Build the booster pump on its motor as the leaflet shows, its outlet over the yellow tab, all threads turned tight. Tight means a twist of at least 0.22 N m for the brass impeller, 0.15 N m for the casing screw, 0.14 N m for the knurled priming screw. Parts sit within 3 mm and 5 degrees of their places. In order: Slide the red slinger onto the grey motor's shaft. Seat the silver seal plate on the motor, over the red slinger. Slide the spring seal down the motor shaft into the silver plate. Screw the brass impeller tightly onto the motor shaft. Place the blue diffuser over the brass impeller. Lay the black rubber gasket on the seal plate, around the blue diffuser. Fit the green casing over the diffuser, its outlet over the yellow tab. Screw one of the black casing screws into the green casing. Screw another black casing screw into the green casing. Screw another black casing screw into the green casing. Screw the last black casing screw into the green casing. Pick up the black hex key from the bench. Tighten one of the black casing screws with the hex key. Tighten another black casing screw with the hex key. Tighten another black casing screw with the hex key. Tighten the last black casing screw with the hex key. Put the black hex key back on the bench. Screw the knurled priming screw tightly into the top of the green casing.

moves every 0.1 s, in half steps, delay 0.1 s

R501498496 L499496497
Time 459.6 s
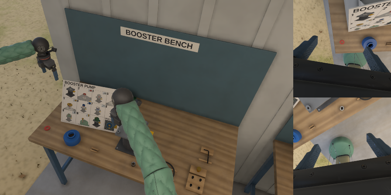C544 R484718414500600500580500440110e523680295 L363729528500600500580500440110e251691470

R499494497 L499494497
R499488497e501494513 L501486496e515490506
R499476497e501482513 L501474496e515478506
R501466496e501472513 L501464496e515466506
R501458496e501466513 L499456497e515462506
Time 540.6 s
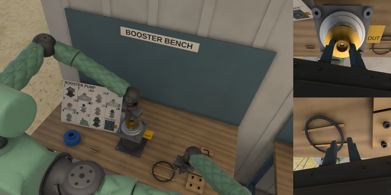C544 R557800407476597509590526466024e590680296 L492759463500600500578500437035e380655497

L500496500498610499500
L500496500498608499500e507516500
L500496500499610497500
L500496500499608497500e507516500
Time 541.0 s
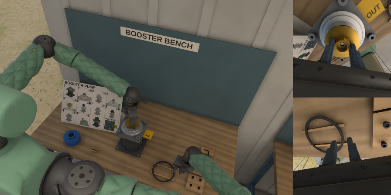C544 R557800407476597509590526466024e590680296 L492759463499600500511500401035e379657497

L500496500499608497500
L500496500498608499500e507518500
L500496500498610499500
L498496499500610500500e504516501
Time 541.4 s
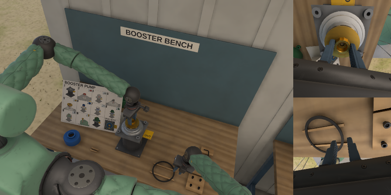C544 R557800407476597509590526466024e590679296 L492759463500600500438500422035e378659498

L498496499500608500500e511514498
L498496499498608499500
L498496499498608499500e508512498
L498496499500606500500
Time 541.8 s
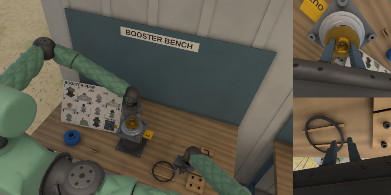C544 R557800407476597509590526466024e590680296 L492759463500600500401500489035e378661498

L498496499501610498500e511510498
L498496499501610498500
L498496499500612500500e504514501
L498498499500588500500
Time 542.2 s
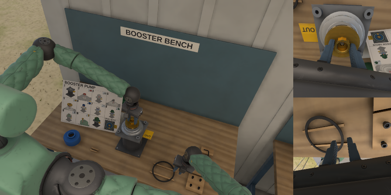C544 R557800407476597509590526466024e590679296 L492759463500600500421500561036e378661498

L497498498500546500500
L497498498
hold
hold
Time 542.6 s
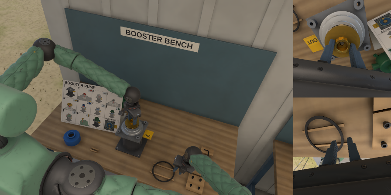C544 R557800407476597509590526466024e590679296 L492759463500600500442500581035e377662498

hold
L497498498
L495498497
hold
hold
L495500497500502500512
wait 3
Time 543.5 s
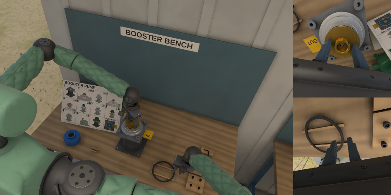C544 R557800407476597509590526466024e590679296 L492759463500600500442500581047e377662498

L498488499
L498472499e507490497
L486462500500486500525e496482499
L463460501500462500500e472480505
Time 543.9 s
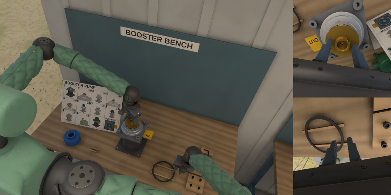C544 R557800407476597509590526466024e590679296 L492756463500600500442500581057e377661498

L437468503500434500500e453480509
L417482504500412500500e440484510
L407494504500398500500e433490510
L405504505500396500500e428496509
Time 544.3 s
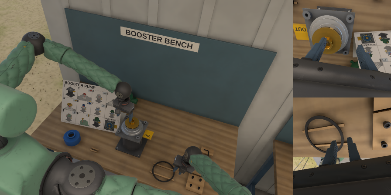C544 R557800407476597509590526466024e590679296 L478751464500600500409500542072e366655500

L403516504499396502500e423506510
L403526504499394502500e421514509
L405534505500396500500e429520505
L405542505500396500500e425526504
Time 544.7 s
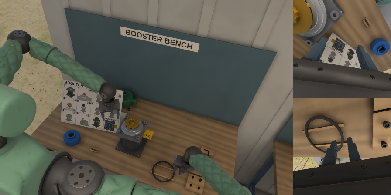C544 R557800407476597509590526466024e590679296 L459756465500600500405500468072e348654502

L403548504500394500500e424534501
L401550503499394502500e421540499
L403552504499396502500e420544496
L405550505500394500500e414548492
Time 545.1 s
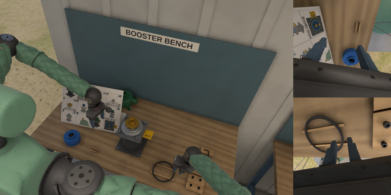C544 R557800407476597509590526466024e590680296 L438766466500600500454500411072e330660501

Re503500517 L403552504500394500500e413550486
L403550504499394502500e408554483
L403548504499396502500e408550478
L403554504500396500500e404556470
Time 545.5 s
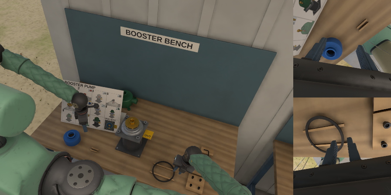C544 R557800407476597509590526466024e590679296 L419777467500600499529499404072e310669498

L410548504500400500500e409554467
L415544504500406500500e417544465
L426540502500422500500
L446526501500442500500
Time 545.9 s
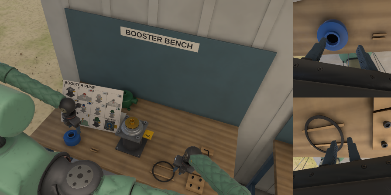C544 R557800407476597509590526466024e590679296 L400788468500600500584499445072e289680491

L468514500500464500500
L486506500
hold
hold
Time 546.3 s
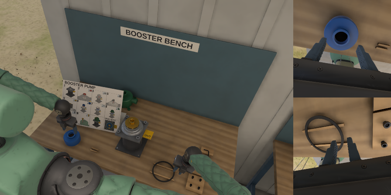C544 R557800407476597509590526466024e590679296 L395791468501600500594499465072e281684487

hold
L497512498
L496528499502500501500
L496542499
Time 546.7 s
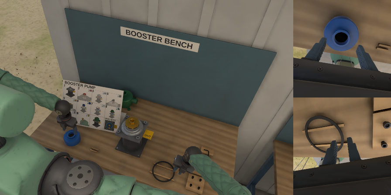C544 R557800407476597509590526466024e590679296 L395793468500600500593500464072e281685486

L496544499e519518508
L496536499e515516506
L498522499500500500500
L498510499
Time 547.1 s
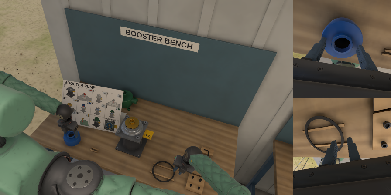C544 R557800407476597509590526466024e590679296 L394801468500600500593500464072e283689487

hold
hold
L498498499500500500460
L498498499500500500460
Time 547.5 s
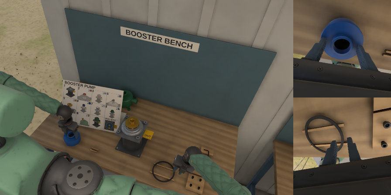C544 R557800407476597509590526466024e590679296 L394802468500600500593500464072e284690487

L498498499500500500460
L498498499500500500460
L497496498500500500490
L496496499500500500490
L497498501500500500490
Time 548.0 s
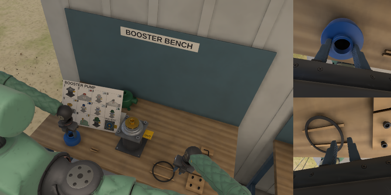C544 R557800407476597509590526466024e590679296 L394802468499600500593501464049e284690487

L498498499
hold
hold
hold
L500482500
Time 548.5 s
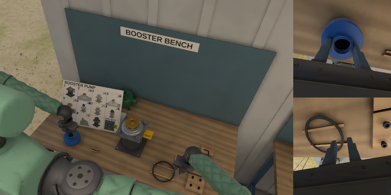C544 R557800407476597509590526466024e590679296 L394802468499600500593501464049e284690487

L507464500
L531444497e525474517
L555430494e550472527
L572424494e569470533
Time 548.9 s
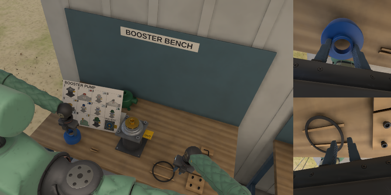C544 R557800407476597509590526466024e590679296 L397796468499600500594501465049e285687488

L579428494e577474533
L584428494e579472533
L582428493499500497500e578474527
L581430492e580470525
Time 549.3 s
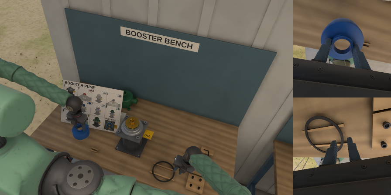C544 R558800407476597509590526466024e590679296 L414781467499600500593501465049e300681495

L579430494
L584428494
L585426496
L582430493
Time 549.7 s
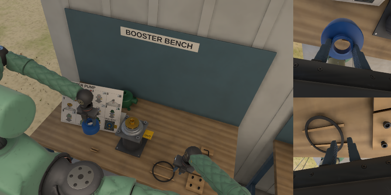C544 R557800407476597509590526466024e590680296 L431766466500600500594500465049e315674500

L582428493e587464511
L581430495
L585428496
L585440493
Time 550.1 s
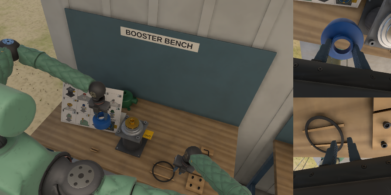C544 R557800407476597509590526466024e590679296 L450752465500600500593500465049e332666502

L589446493e596476498
L595460492
L601472491
L602484493
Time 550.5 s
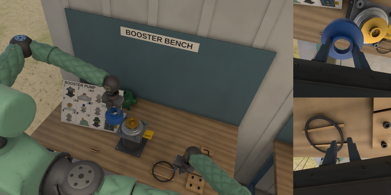C544 R557800407476597509590526466024e590679296 L469741464499600500594500465049e351661502

L599496493
L572506494e578512488
L544508496
L517504500
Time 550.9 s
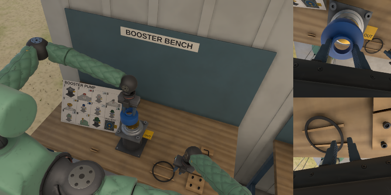C544 R558801407476597509590526466024e590679296 L489741463499600499593500464049e370662500

hold
hold
L497496498
hold
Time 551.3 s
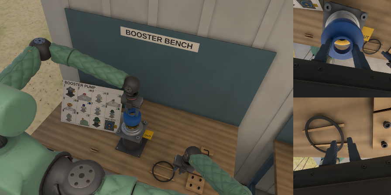C544 R557800407476597509590526466024e590679296 L492741463500600500593500465049e372663500

L497504498
L497514498
L497520498501500498500
L497524498
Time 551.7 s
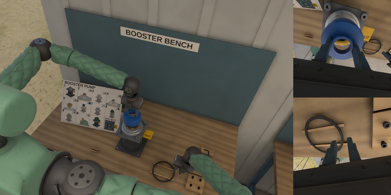C544 R558800407476597509590526466024e590679296 L492743463500600500593500464049e373664500

L496532499
L497542498
L498542499
L498538499e517526497
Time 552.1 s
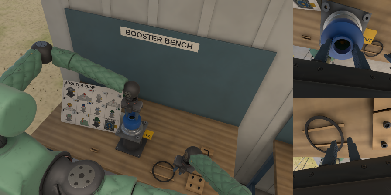C544 R557800407476597509590526466024e590679296 L492751463500600500593500465049e373668500

Re504504512 L498528499e517518500
L497516501500500500523
hold
L496498499
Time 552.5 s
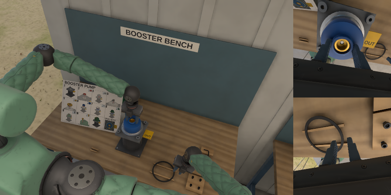C544 R557801407476597509590526466024e590679296 L492758463500600500593500464050e374672500

L497498498
hold
hold
hold
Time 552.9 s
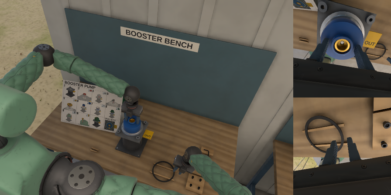C544 R557800407476597509590526466024e590679296 L492758463500600500593500464072e374672500

hold
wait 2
R493512500 L497482501
R488526499 L492466502
R486540500 L467454509
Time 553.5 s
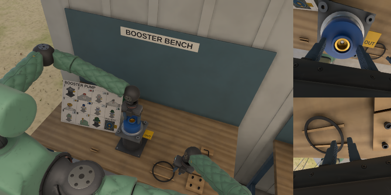C544 R557802407476597509590526466024e590679297 L492756463500600500593500464072e374671500

R484544501 L435454516
R484536501 L410460525e422474512
R487522501500500500476 L399470530
R496508499 L396476531
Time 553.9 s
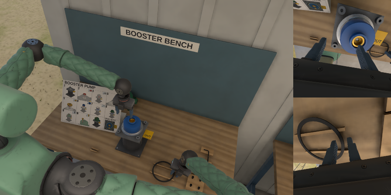C544 R554811407476597509590526466024e591681303 L478748467501600500593500464072e361666502

L399480530
L399480530e405490500
L399480530e406488496
L395480532e402488491
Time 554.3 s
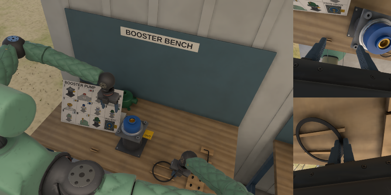C544 R554812407476597509590526466008e592682304 L457743474501600500593499464072e339663502

L394482531
L395478532
L395478532
L399480530e402494474
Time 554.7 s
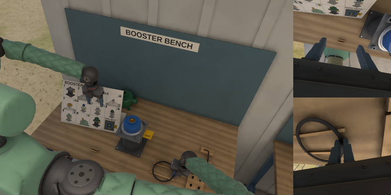C544 R554812407476597509590526466008e592681305 L435740481501600500593499464072e315660499

L406480528e413494472
L424484523e432496475
L445488516
L470494508
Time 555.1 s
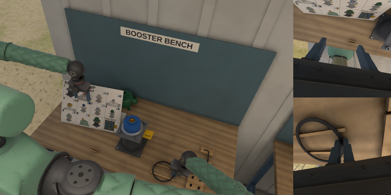C544 R554812407476597509590526466008e592682304 L418736486501600500593499464072e294659493

L489496502
hold
hold
R498480499
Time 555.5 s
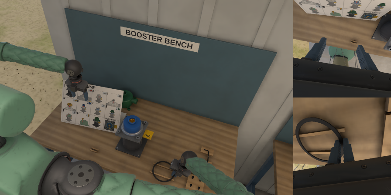C544 R554812407476597509590526466008e592682304 L416736487500600500593500464072e291659491

R497458498
R494426501
R492402504
R488388511
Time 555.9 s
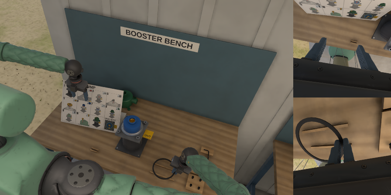C544 R554801408476597509590526466008e591680299 L415736487500600500593500464072e291659491

R479386517
R469390527
R462398537
R458400544
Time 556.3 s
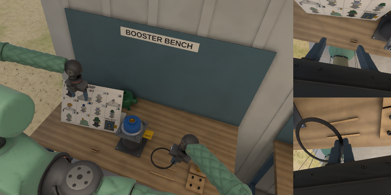C544 R549779412476597509590525466008e589677293 L415736487500600500594500465072e291659491

R454402546e512482547
R449406550e514480561
R445410555e515480571
R442420557e512482578
